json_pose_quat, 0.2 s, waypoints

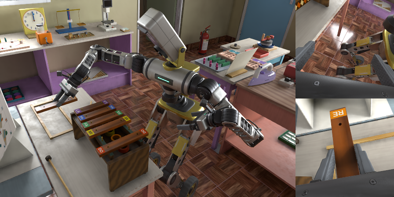R 521 -375 911, 72 -16 -67, -21 -98 0, 37. L 245 239 959, -1 -85 -53, -100 -1 3, 110. Base. Camera 1016 625 1599, -66 -53 -53, -64 77 4
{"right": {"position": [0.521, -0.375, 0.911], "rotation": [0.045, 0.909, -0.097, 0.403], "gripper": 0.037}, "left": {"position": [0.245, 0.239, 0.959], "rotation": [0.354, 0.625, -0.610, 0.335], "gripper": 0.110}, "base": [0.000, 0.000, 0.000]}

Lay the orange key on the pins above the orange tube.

{"right": {"position": [0.520, -0.331, 0.945], "gripper": 0.000}}
